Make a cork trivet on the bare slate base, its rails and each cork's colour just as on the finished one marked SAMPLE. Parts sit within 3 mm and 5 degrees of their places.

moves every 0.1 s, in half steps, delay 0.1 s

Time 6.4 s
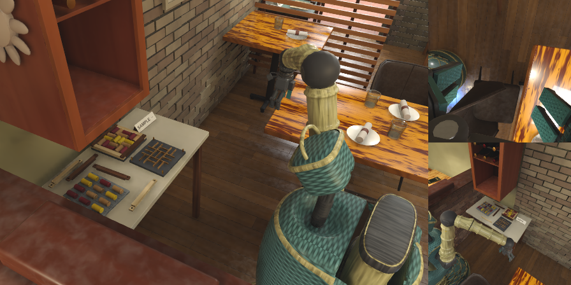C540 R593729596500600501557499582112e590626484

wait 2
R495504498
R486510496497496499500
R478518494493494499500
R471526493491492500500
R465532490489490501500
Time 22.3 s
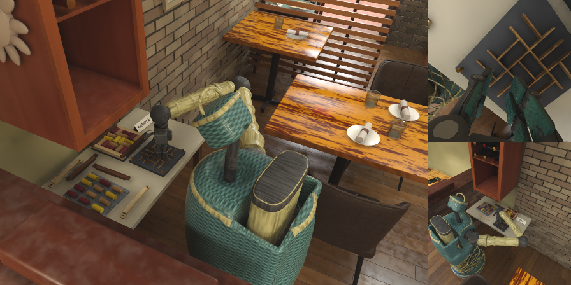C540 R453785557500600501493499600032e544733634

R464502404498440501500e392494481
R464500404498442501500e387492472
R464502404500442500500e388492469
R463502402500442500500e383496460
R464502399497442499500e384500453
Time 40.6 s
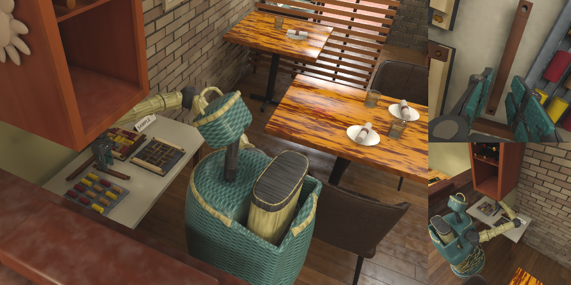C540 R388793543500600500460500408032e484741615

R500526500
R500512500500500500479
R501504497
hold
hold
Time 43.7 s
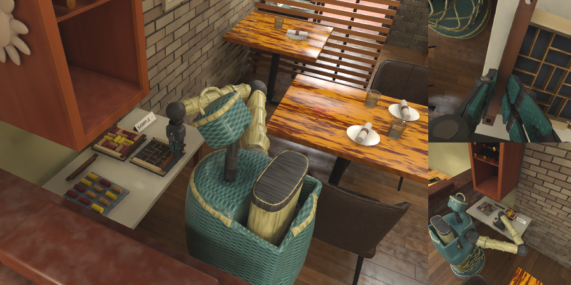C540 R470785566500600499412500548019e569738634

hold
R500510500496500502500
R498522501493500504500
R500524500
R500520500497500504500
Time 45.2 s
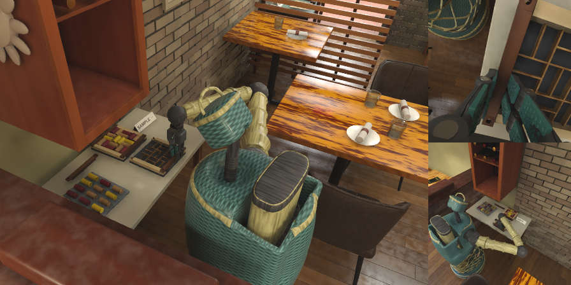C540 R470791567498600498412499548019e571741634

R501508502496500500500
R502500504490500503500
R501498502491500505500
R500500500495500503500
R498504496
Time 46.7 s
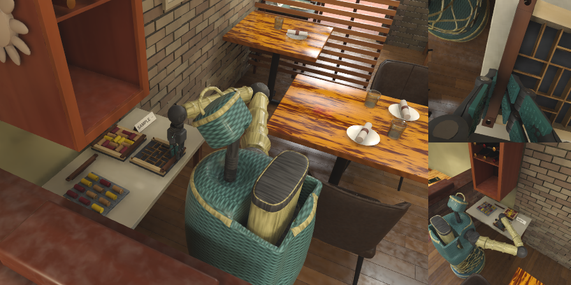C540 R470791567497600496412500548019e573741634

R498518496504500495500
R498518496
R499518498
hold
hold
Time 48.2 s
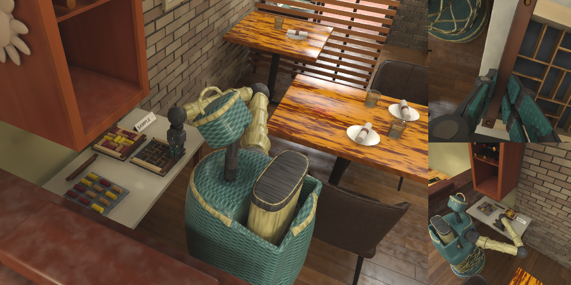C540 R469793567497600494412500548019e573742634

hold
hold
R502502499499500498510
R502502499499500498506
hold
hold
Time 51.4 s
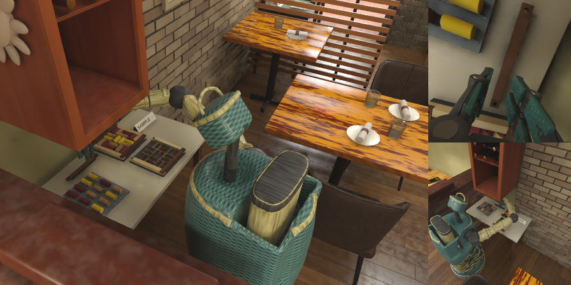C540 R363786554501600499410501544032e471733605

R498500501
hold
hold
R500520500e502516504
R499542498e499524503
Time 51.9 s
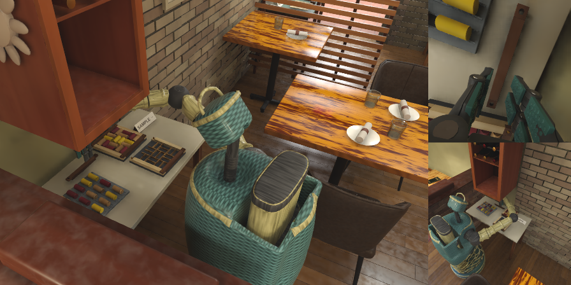C540 R361786554500600499410500544032e471733605

R499550498e499526503
R499540498e496522500
R500526500
R500514500500500500478
hold
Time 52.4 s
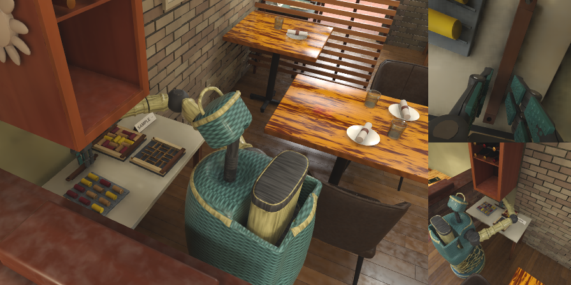C540 R361797554500600499410500544032e470738605

hold
hold
R500498500
R500486500
R502470499
R505448502e508476502
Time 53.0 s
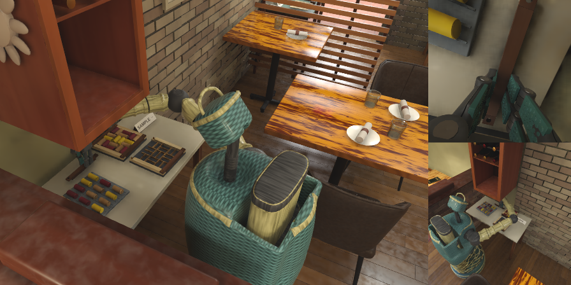C540 R361796554500600499410500544019e470738605

R515432508e515470508
R550440525e547474532
R586462542500502500500e577484554
R605484555e596496564
R608500558499502498500e605504564
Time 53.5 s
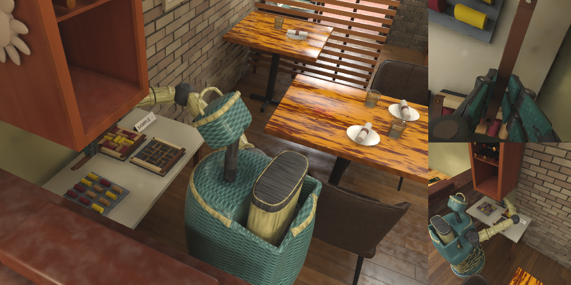C540 R372782559499600500411499545019e480732612

R609506555498502496500e603506556
R609508555498502496500e607506551
R610508557499502498500e609510546
R609506555e613510541
R607506556499502498500e611510533
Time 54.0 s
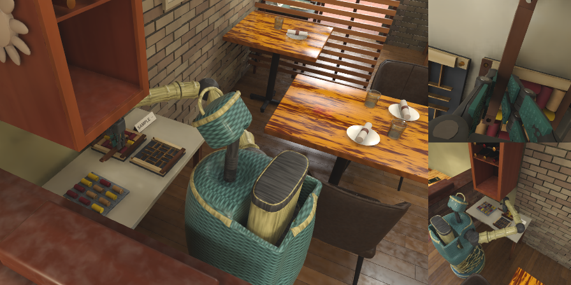C540 R401783574499600499411499547019e509733627

R604506553e611514529
R590506545501502497500e595510520
R569506536e576510514
R544504522
R525500512
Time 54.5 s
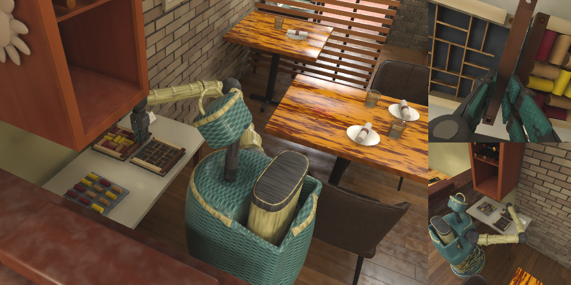C540 R426785587499600500412500548019e537736634

R511502503
R503500501
hold
hold
R499512498496500502500
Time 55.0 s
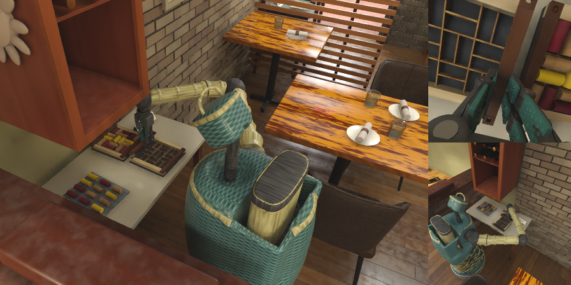C540 R429785589500600500412500548019e540736635

R497524499493500504500
R498526501
R500520500496500502500
R499514498
R500510500
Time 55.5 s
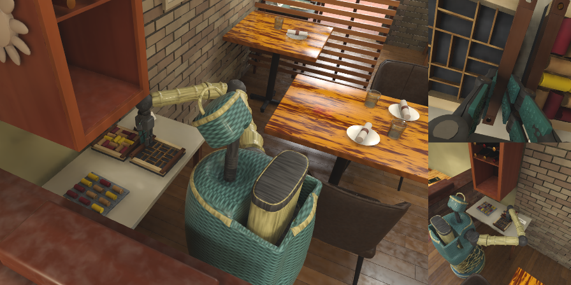C540 R429790589498600495412500548019e542739635

R501510502
R502512504504500498500
R501512502505502497500
R502512499507502496500
R501514497509500495500
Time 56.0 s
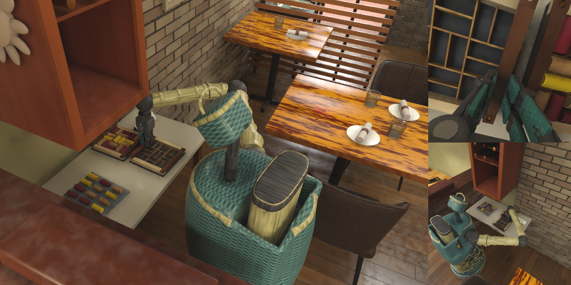C540 R429792589498600495412500548019e543739635

R501516497
hold
hold
R502510499504500495500e488508499
R501506502508500494500
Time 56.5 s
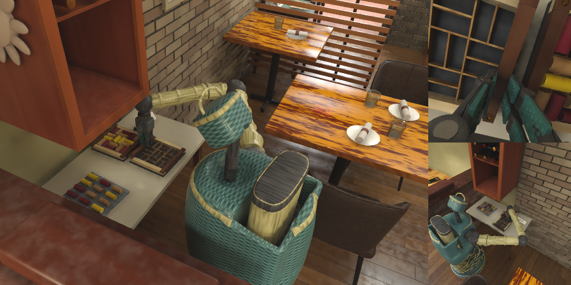C540 R429792589499600498412500548019e542739635

R501508502508500494500
R501510502509500495500
R501512502
R503514501507500496500
R502514499
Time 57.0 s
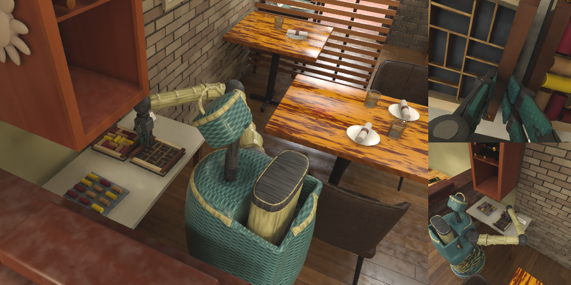C540 R429792589501600502412500548019e539739635

R501516497506500494500
hold
R501516497
hold
hold
R501508497
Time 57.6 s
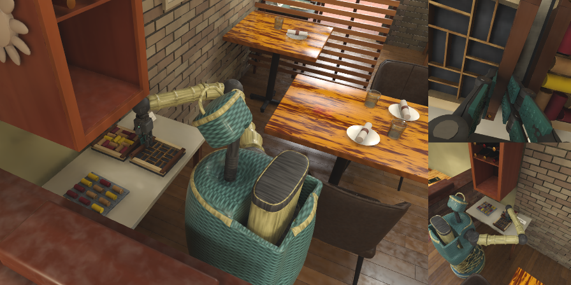C540 R429792589502600504412500548019e538738634

R499502498
R501492497
R501482497
R501474497
R502472499
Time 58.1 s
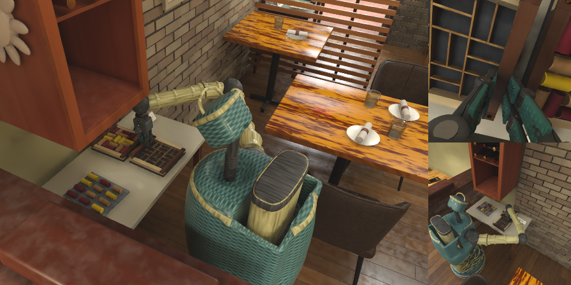C540 R429790589503600505412501548019e537737634

R500476500e499494498
R498484501
R497492499
R499496498
hold
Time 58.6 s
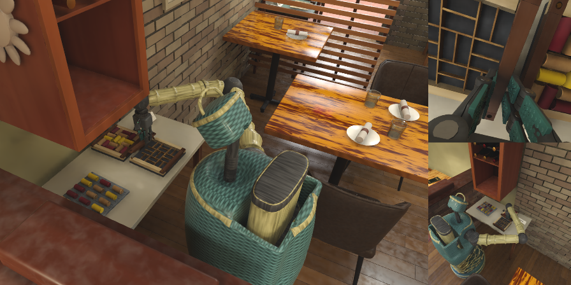C540 R429785589503600505412501548019e537735634

hold
R500510500497502504500
R502518499496502505500
R502520499496500505500
R500516500
R500512500
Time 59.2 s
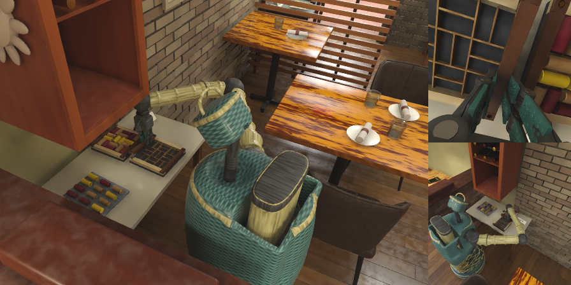C540 R429789589501600503413500549019e539736634

R500510500
R500512500
R501512502498500501500e505512502
R501512502500500500500e504514503
R501514502502500499500
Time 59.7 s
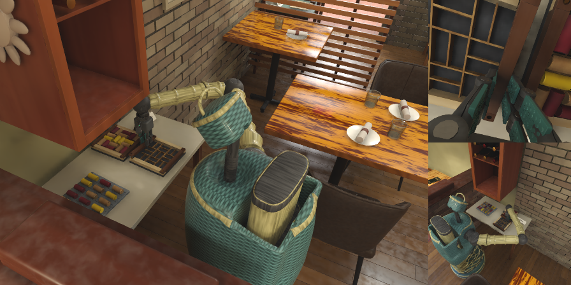C540 R429790589501600504413499549019e539737634

R499514498
R501514497500500500500
R501514497
hold
hold
R501506502494500501500
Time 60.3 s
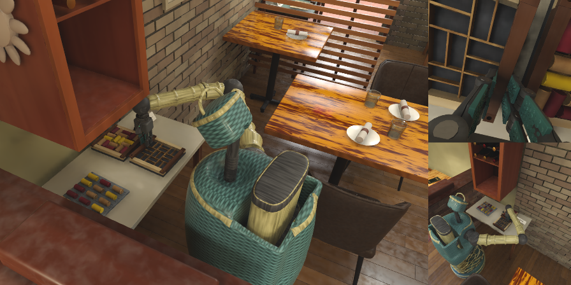C540 R429791589502600506413499548019e538737634

R502500504492500502500
R501500502492500502500
R499502498
R498504496
R498504496
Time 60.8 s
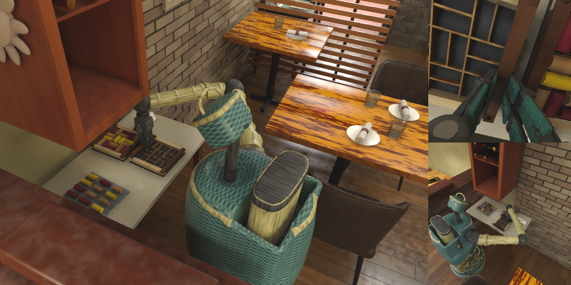C540 R429791589502600502412501548019e539738634

R497504495
hold
R498506496
hold
R501508502
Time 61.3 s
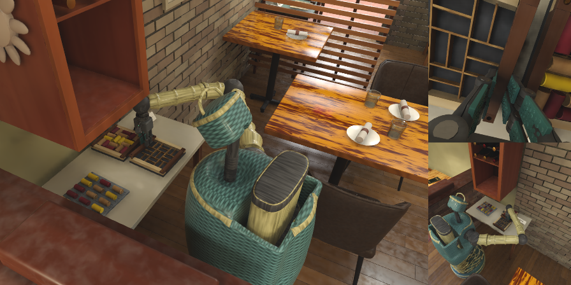C540 R429791589502600503412501548019e538737634

R505510504498500501500
R504512503500500500500
R501514502502500499500
R499516498504500498500
R498520496504500498500
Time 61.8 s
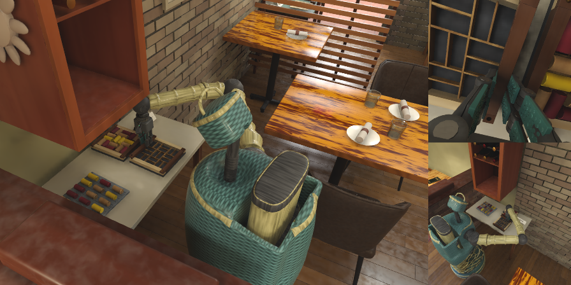C540 R429791589503600504412500548019e538737634

hold
hold
R503510501496500502500
R505500502493500504500
hold
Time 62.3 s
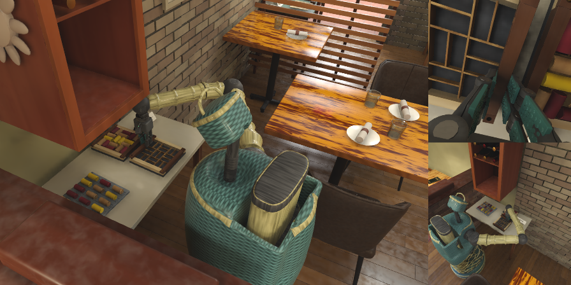C540 R429791589502600503412500548019e538737634

R504502498
R500502496e498508501
R499502494
R499502494
R498502492
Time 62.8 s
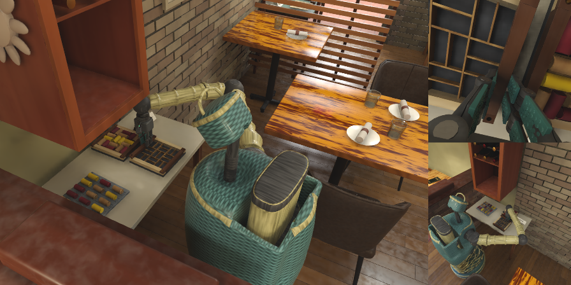C540 R429791589501600503412500548019e539738634

R499504494
R500506496
R503506501
R505508504
R505512504500500500500
R504514503504500498500
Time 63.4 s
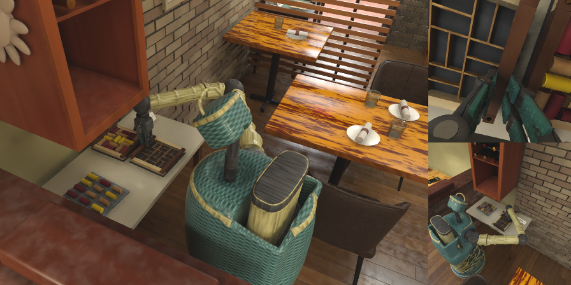C540 R429791589502600503412500548019e539738634

R502518499503500496500
R498520496503500496500
hold
R499522498502500499500
hold
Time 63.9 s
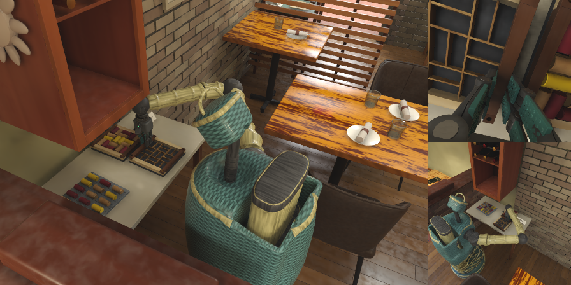C540 R429791589503600505412500548019e537737634

hold
R501510502496500502500
R501500506491500505500
R500500504
R500502500
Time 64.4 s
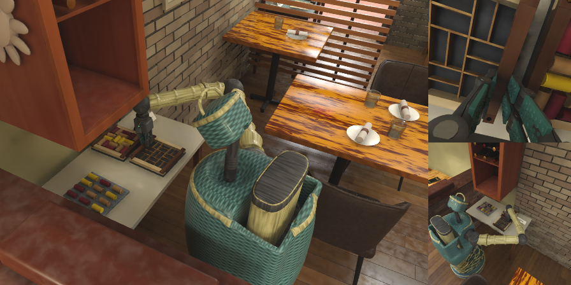C540 R429791589502600502412500548019e539737634

R498504496500500500500
R497502495
hold
R497500495e496508500
hold
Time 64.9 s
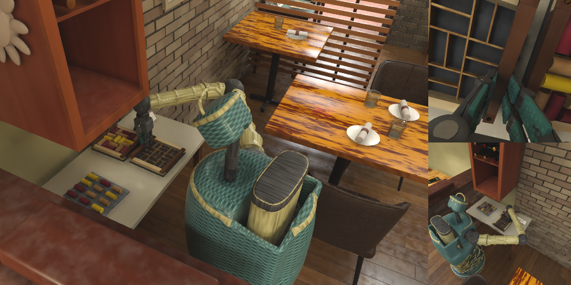C540 R429792589501600501412500548019e539738634

R498502496
R500502500
R505504504500500500500
R505506504502500499500
R501506502505500497500
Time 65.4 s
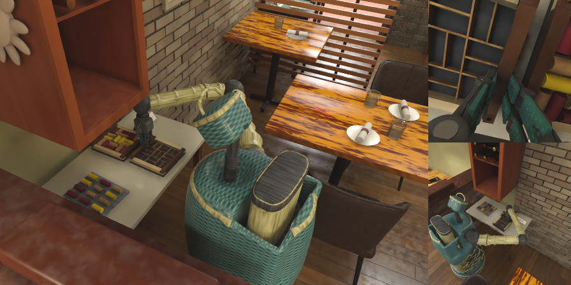C540 R429792589501600502412500548019e539739635

R500510500505500497500
R500510496504500498500
hold
hold
R501502497499500498500
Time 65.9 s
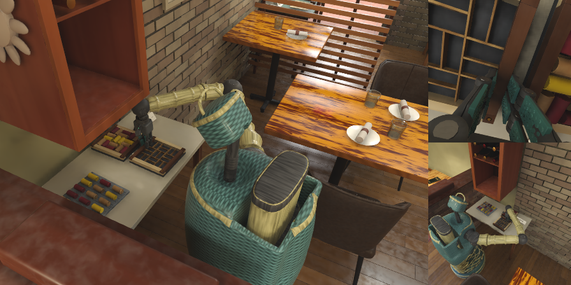C540 R429794589503600506412500548019e537738634

hold
R502502499500500500510
R502502499500500500506
hold
R501500497
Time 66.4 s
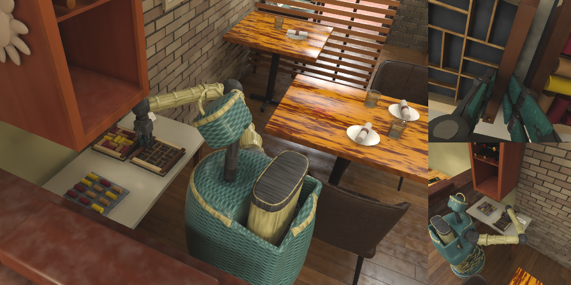C540 R429794589503600506412500548030e537738634

R501496497
R499486498
R498474496
R490462481e482486496
R478456459500500500534e462486493
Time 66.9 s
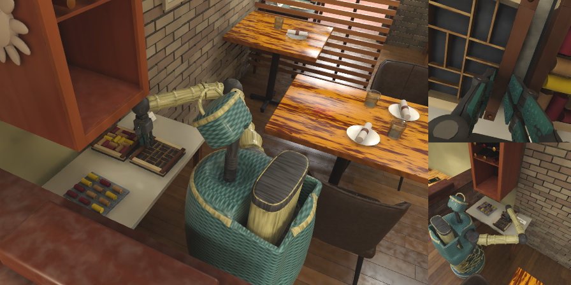C540 R429791588503600505412500548025e537737634

R460466430e437482488
R449484409498502501500e414482480
R445498398496502502500e408490477
R444502396496502502500e406496473
R444504396495502503500e406498469
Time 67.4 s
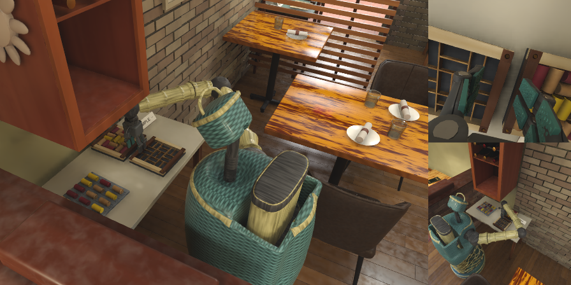C540 R418785569503600504413500549059e519733630

R442504397495500503500e409496465
R443504399495500503500e408494459
R445504398e408498456
R445504398496502502500e411498453
R446504400497502504500e413500449
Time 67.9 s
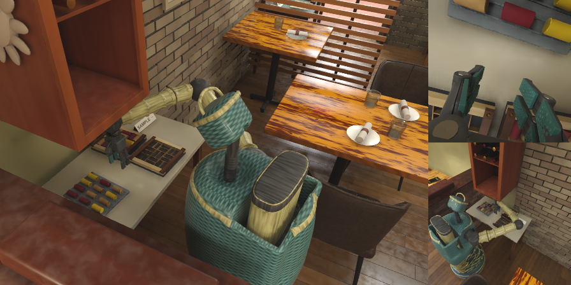C540 R403786541502600501413501549059e493731620

R455504415e427500453
R466504437e446500463
R478502459498500501500
R488500477
R494500489
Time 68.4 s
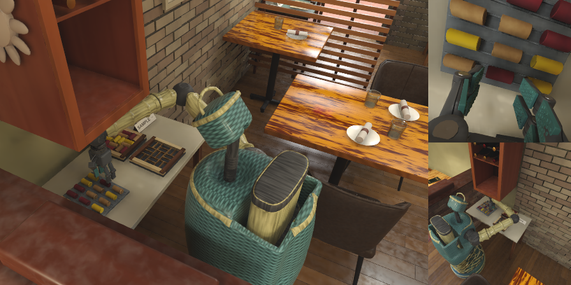C540 R392787521501600500414501550059e475731608

hold
R500500500
hold
R500502500
R502510499
R504520498
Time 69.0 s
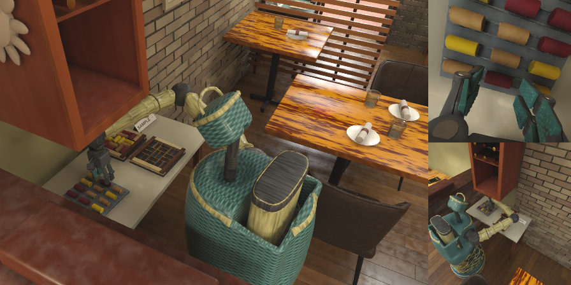C540 R392787520500600499414500550059e474730607

R504524498e499518503
R502522499
R500514500
R500506500500500500480
hold
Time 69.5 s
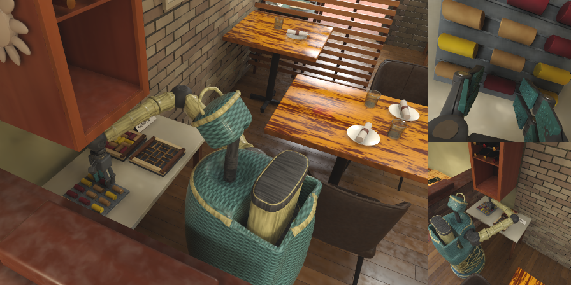C540 R392792519500600499414501550059e474734608

hold
hold
R502498499
R502486499
R501472502
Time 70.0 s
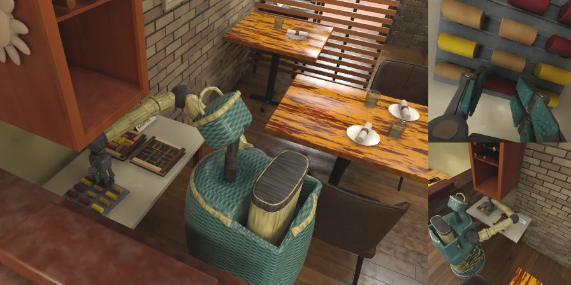C540 R392792519500600499414501550048e474734608

R509452509e516480509
R521442523e530476518
R547454550e559482539
R569476574e588496557
R580492586e602510563
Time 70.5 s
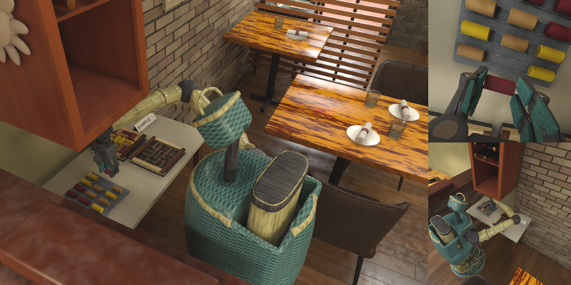C540 R400781527500600499414500550048e481728612

R581502588499498498500e609510559
R581506588e613512555
R581506588e614512548
R581508588e618516543
R583508587e619520536
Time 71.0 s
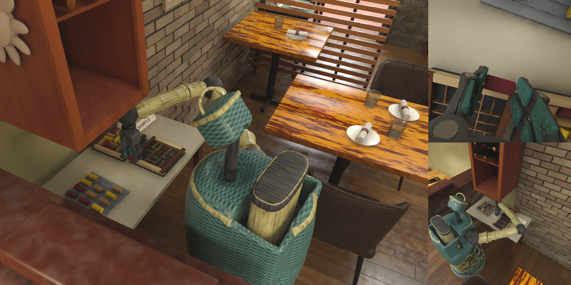C540 R422781551499600499413500549048e511731627

R583506587501498497500e623520531
R582506590e623514522
R581506588e625518517
R577506584e618516509
R566506571e599516503
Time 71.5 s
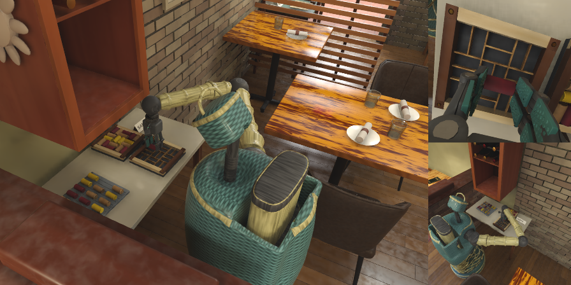C540 R444783575500600499413500549048e545736635

R550504555
R532502535502498499500
R518500520
R506500508
R501500502
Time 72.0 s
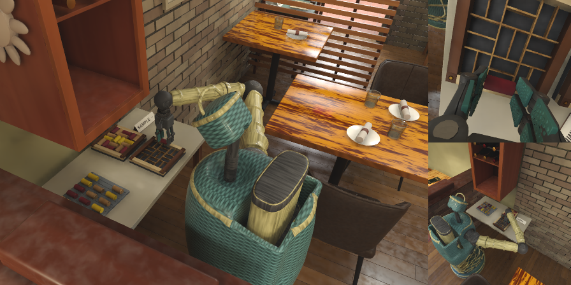C540 R454784587500600499412500548048e564739635

hold
hold
R500514500
R500528500
R500530500
R500526500
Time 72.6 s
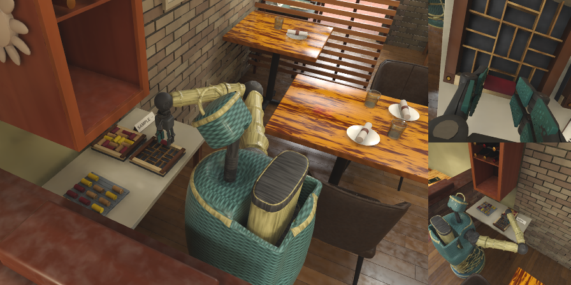C540 R454787587500600499412500548048e564740635

R499520498
R499512498
R500506500
R500504500500500500510
R500502500500500500506
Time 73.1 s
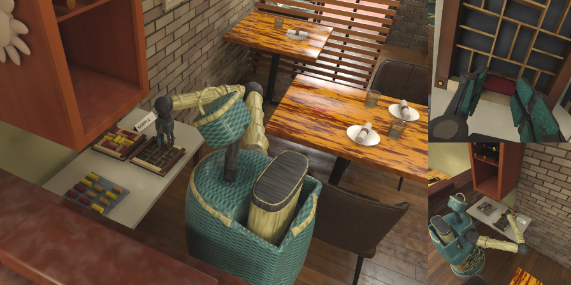C540 R454792587500600499412500548048e564741635

Re500506500
hold
R501496497
R499486498
R495474496
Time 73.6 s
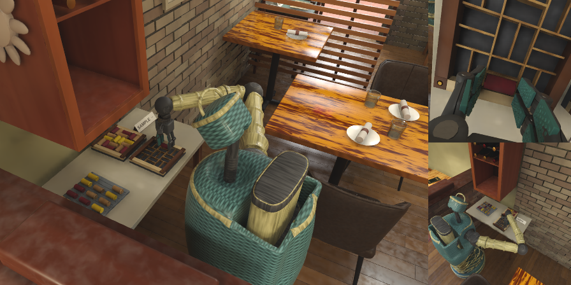C540 R454792587500600499412500548054e565742635

R479466482
R458466464500500500505e440484503
R436478444500502500500e407484500
R419492430e387484497
R412498425e376484489
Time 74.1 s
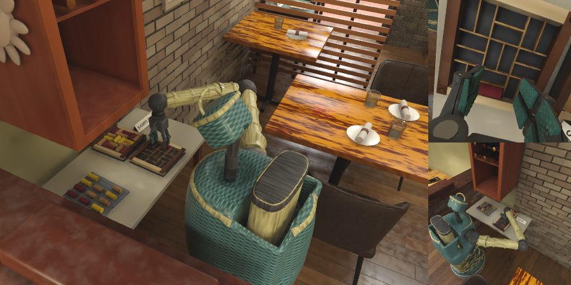C540 R446784580500600499412500548059e552738635

R413500422e378488484
R414502424e381488478
R412502425e383492472
R412502425e384494467
R414502424501502502500e389494462
